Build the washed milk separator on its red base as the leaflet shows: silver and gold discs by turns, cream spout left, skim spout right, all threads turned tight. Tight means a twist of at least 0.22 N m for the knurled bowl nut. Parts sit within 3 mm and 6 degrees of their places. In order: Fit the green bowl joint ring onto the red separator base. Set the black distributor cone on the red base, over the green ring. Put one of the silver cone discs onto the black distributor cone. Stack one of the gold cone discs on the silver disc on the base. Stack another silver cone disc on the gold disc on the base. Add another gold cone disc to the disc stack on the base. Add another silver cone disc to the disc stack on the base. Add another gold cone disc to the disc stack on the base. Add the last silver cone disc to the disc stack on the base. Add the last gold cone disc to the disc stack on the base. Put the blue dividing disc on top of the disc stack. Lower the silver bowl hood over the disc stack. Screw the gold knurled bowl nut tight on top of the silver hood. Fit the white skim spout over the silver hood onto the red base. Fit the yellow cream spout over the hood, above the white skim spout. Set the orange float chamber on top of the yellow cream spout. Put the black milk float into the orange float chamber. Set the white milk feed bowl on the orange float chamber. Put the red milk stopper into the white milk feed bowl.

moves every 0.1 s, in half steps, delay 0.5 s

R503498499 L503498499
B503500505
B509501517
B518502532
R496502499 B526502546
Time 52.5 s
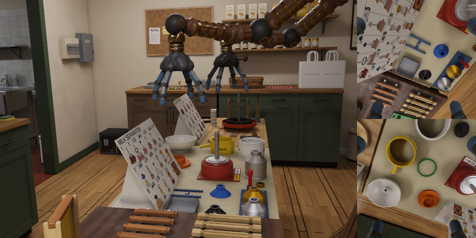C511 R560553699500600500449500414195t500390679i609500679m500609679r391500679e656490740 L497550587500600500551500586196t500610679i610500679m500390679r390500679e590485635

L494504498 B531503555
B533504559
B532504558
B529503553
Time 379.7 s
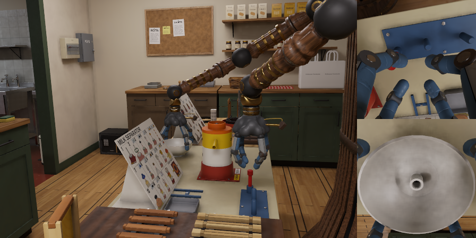C511 R491629706500600500417500444178t500401679i599500679m500599679r401500679e585515725 L563607553501600500540500408046t500533679i533500679m500467679r467500678e599487468

Rt500509502i480500502m500482502r518500502
Rt500511502i479501502m500480502r520500502
Rr520501501
hold
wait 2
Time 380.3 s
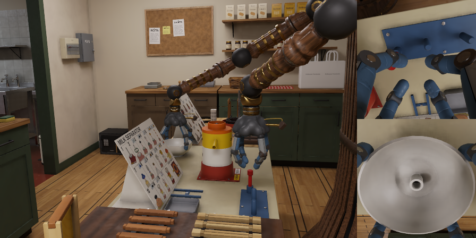C511 R491629706500600500417500444166t500405680i592499679m500590680r408499679e585515725 L563607553501600500540500408046t500533679i533500679m500467679r467500678e599487468

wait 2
R504496501
R504492501
R504488501
R504476501e495486509
R504460499e497480520
R503436499e501476528
R503412497e503466537
R510398489e504462542
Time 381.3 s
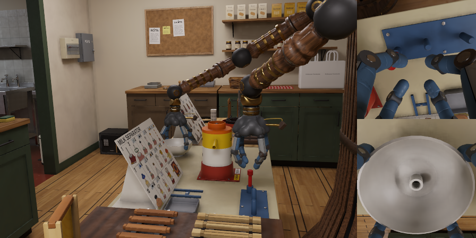C511 R491628707500600500417500444166t500405680i593499679m500591680r409500679e586515726 L563607553501600500540500408046t500533679i533500679m500467679r467500678e599487468

R517396476e503462539
R525402460498500499500e502468530
R532412448e501472522
R538424437e498478512
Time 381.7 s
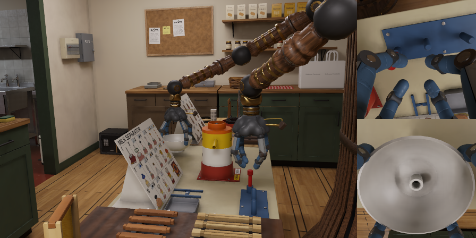C511 R492618706499600500417500444166t500405680i593499679m500591680r409500679e587509735 L563607553501600500540500408046t500533679i533500679m500467679r467500678e599487468

R544436427e494486504
R548444420e491490497
R550450416e489492490
R550454414e487494484
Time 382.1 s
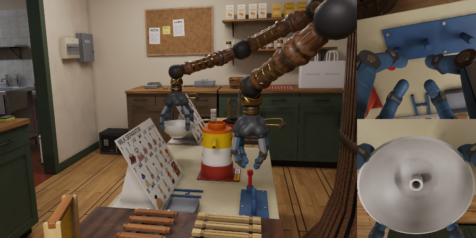C511 R495599701499600500417499444166t500405680i593499679m500590680r409500679e589504742 L563607553501600500540500408046t500533679i533500679m500467679r467500678e599487468

R552456415e483496481
R552456415e481496476
R552456415e478494473
R551456412e476494468
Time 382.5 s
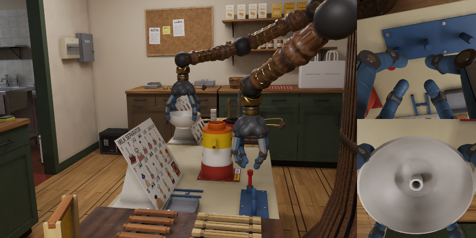C511 R505583683499600500417499445166t500405680i593499679m500590680r409500679e589499746 L563607553501600500540500408046t500533679i533500679m500467679r467500678e599487468

R550454414e473494463
R552454415e472492460
R552456417e471492457
R552456417e470492453
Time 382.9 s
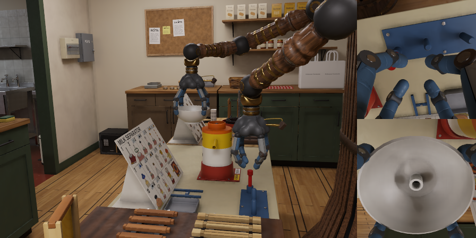C511 R516573665499600500417499445166t500405680i593499679m500591680r409500679e586498742 L563607553501600500540500408046t500533679i533500679m500467679r467500678e599487468

R551458419e470492449
R546474427e475498451
R538504442e484510456
R527526461e495518468
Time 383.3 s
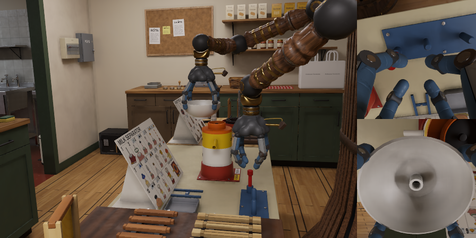C511 R525565648499600500417499445166t500405680i592499679m500591680r409500679e582497736 L563607552501600500540500408046t500533679i533500679m500467679r467500678e599487468

R515538482e502520484
R505530498
R504514501
hold
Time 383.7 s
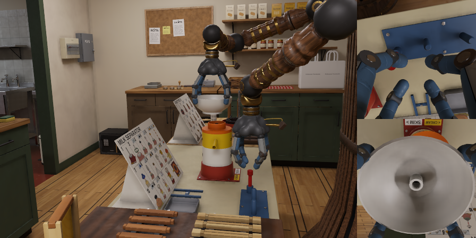C511 R537557629499600500417499445166t500405680i593499679m500591680r409500679e575496724 L563607552501600500540500408046t500533679i533500679m500467679r467500678e599487468

hold
hold
R501508503i479502501m500482501r520502501
R501518503
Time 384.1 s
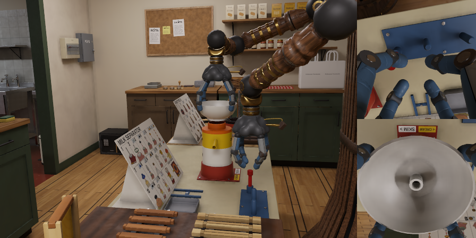C511 R539565625500600500417500445166t500405680i592499679m500591680r409500679e576499722 L563607553501600500540500408046t500533679i533500679m500467679r467500678e599487469

R501520503
R501516503
hold
R504500501
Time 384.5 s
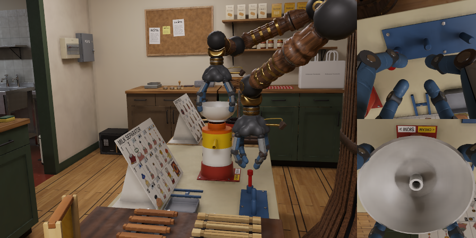C511 R539566624500600500417500444166t500405680i592499679m500591680r409500679e576500722 L563607552501600500540500408046t500533679i533500679m500467679r467500678e599487468

hold
hold
Rt500507501i485502501m500486501r515501501 Lt500498500i496500499m500503499r502500500
Rt500502501i495501501m500495501r505500501 Lt500495500i494500500m500506500r504500500
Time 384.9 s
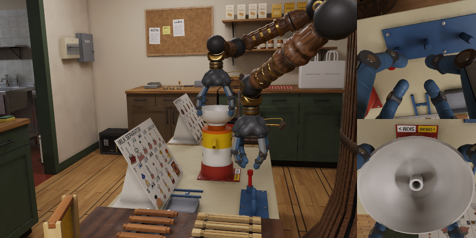C511 R539569625500600500417500444166t500405680i592499679m500591680r409500679e577502722 L563607553501600500540500408046t500533679i533500679m500467679r467500678e599487468

Rt500499500i501500500m500501500r499500500
Rt500499500i501500500m500501500r499500500 Lt500496500r504500500
Rt500498500i502500500m500501500r498500500 Lt500497499i495500498m500504498r504500499
Rt500498500i502500500m500502500r498500500 Lt500493497i489500495m500510495r510500496
Rt500495500i506500500m500506500r494500500 Lt500500501i501500500m501500500r501500500
Rt500493499i509500500m500511500r490500500 Li504500502m500497502
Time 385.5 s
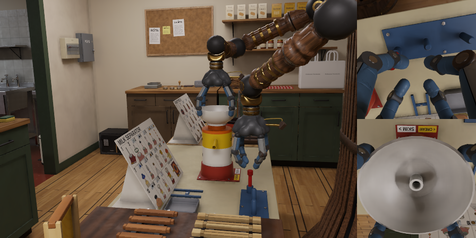C511 R539569625500600500417500444168t500404680i594500679m500592680r407500679e577502722 L563607553501600500540500408038t500528679i528500679m500471679r470500679e599487469

Lt500503502
Li502500501m500498501
hold
hold
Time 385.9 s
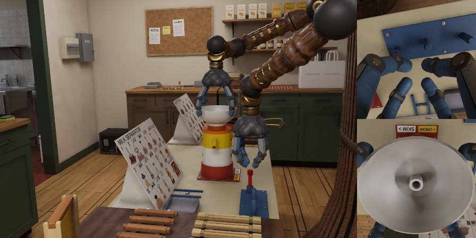C511 R539569625500600500417500444175t500401680i597500679m500595680r404500679e577502722 L563607553501600500540500408026t500523677i521500676m500478676r477500676e599487468

hold
hold
R502496501 L503498503
R502476501500496500500 L506498517
R503454503500490500500 L510498536
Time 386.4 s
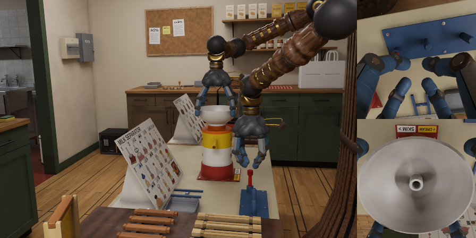C511 R539569625500600500417500444190t500395679i604500679m500605679r395500679e577502722 L563607553501600500540500408033t500526679i527500679m500474679r474500678e599487468

R509432512500484500500e488460510 L514498556
R513422522500480500500e491456520 L514498567
R529440544500480500500e506470541 L513498558499498502500
R546470566501480498500e524488562 L510498542
R555496582501478498500e540500576 L509498522
R560510588501476498500e551504582
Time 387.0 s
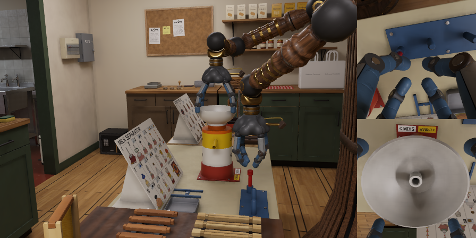C511 R539563625500600500420500440190t500395679i604500679m500605679r395500679e575497723 L564607558501600500540500408033t500526679i527500679m500474679r474500678e595491472

R563516591501476498500
R563518591501476498500
R561518590501476498500
R560518592501476498500e575494580
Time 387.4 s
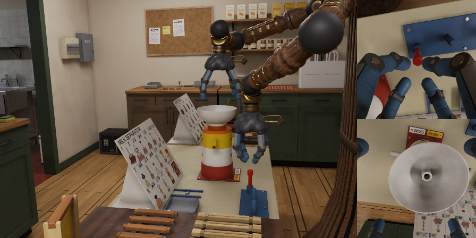C511 R546552636499600500430499428190t500395679i604500679m500605679r395500679e580493737 L566607569500600500541500409033t500526679i527500679m500473679r474500678e591496476

R562518593503476499500
R562516593503476499500
R563516591501476498500
R560518588501478498500
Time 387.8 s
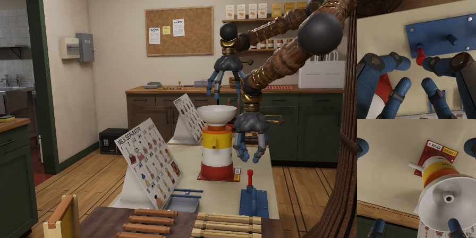C511 R558556655499600499445499417190t500395679i604500679m500605679r395500679e595495756 L566607569500600500541500409033t500526679i527500679m500473679r474500678e592496476

R555522582501478498500e588476556
R547526570501480498500
R530532545501486498500
R516536521503490499500
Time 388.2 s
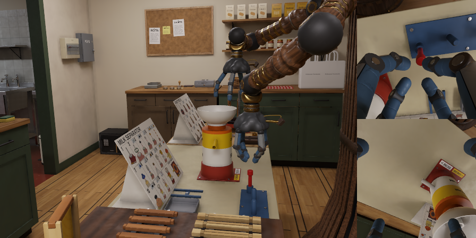C511 R570559673499600500459499409190t500395679i604500679m500605679r395500679e610493769 L566607569500600500541500409033t500526679i527500679m500473679r474500678e592496476

R505524504503494499500 L500500500
hold
R503498499
hold
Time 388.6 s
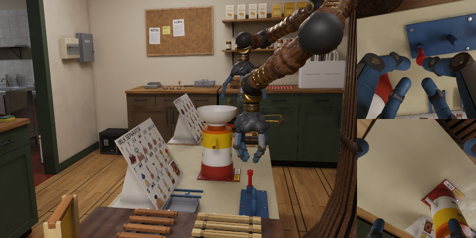C511 R582565692500600499477499403190t500395679i604500679m500605679r395500679e633490783 L566607569500600500541500409033t500526679i527500679m500473679r474500678e592496476

hold
hold
R502500501
L501500503
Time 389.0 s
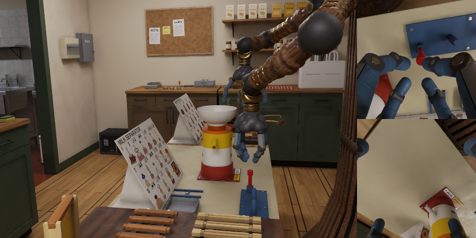C511 R582569693500600500480500402190t500395679i604500679m500605679r395500679e633490783 L566607569500600500541500409033t500526679i527500679m500473679r474500678e591496476

hold
L502498501
hold
hold
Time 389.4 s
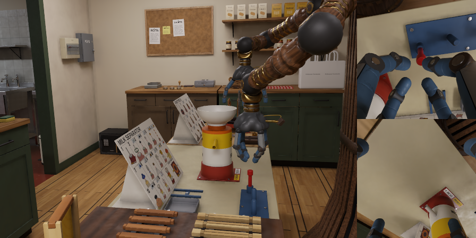C511 R583569693500600500480500402190t500395679i604500679m500605679r395500679e633490783 L566607569500600500541500409033t500526679i527500679m500473679r474500678e591496476

L500516494500488500500
L498534487500476500500
L498546487502476501500
L499550491501484503500
L501544496499492502500
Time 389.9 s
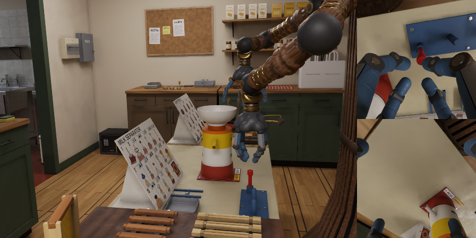C511 R583569693500600500480500402190t500395679i604500679m500605679r395500679e633490783 L566607569500600500541500409033t500526679i527500679m500473679r474500678e591496476

L502530501
L502514501
L502504501
hold
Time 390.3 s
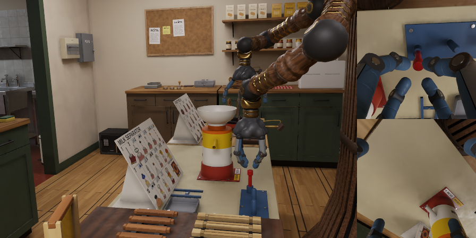C511 R583569693500600500480500402190t500395679i604500679m500605679r395500679e633490783 L565613567500600500552500415033t500526679i527500679m500473679r474500678e596502476

hold
L503498499t500496500i497500500m500503500r502500501
Lt500491500i491500500m500508500r507500501
Lt500494500i489500500m500511500r512500500
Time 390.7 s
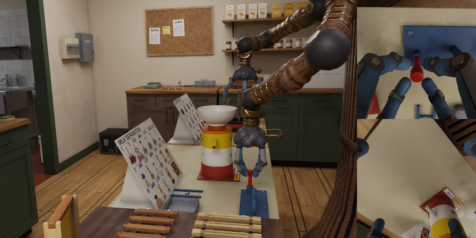C511 R583569693500600500480500402190t500395679i604500679m500605679r395500679e633490783 L565621566500600500555500417033t500526679i527500679m500473679r474500678e597506477

Lt500494500i494500500m500506500r506500500
Lt500495499i495500499m500506499r506500499
Lt500494497i493500496m500507496r507500496
Lt500491494i486500492m500514492r514500492
Lt500488492i482500489m500518488r518501489
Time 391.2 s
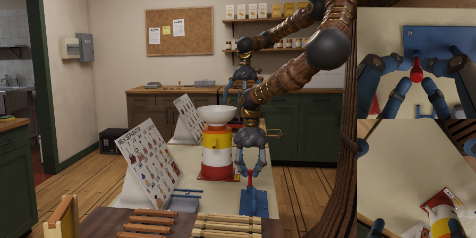C511 R583569693500600500480500402190t500395679i604500679m500605679r395500679e633490783 L565621566500600500555500417023t500520679i522500679m500478679r477500680e598506477

hold
Lm500517490r517500490
hold
L502498501
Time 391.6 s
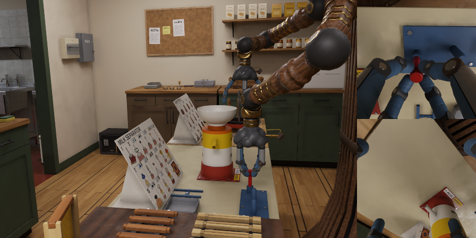C511 R583569693500600500480500402190t500395679i604500679m500605679r395500679e633490783 L565621566500600500555500417017t500518679i518500679m500481680r481500680e598506477

hold
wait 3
L502496501
L502492501
L503486499
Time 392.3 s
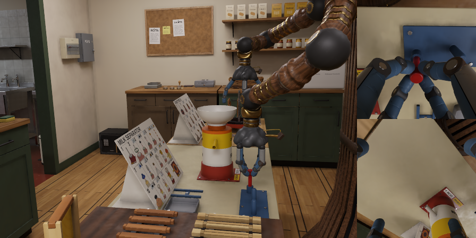C511 R583569693500600500480500402190t500395679i604500679m500605679r395500679e633490783 L565621566500600500555500417016t500517678i517500679m500482678r482500679e597506477

L503470499
L502452501
L502426501
L502406501
L502396501
L502394501
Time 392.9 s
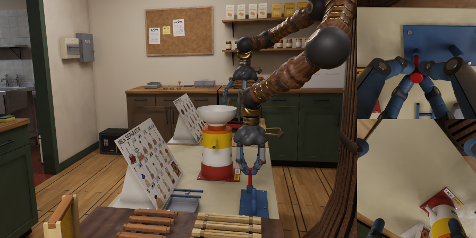C511 R583569693500600500480500402190t500395679i604500679m500605679r395500679e633490783 L565617566500600500555500417016t500517678i517500679m500482678r482500679e597504476

L502394501
L502394501e485438488
L502394501e484434490
L501394504e483438494
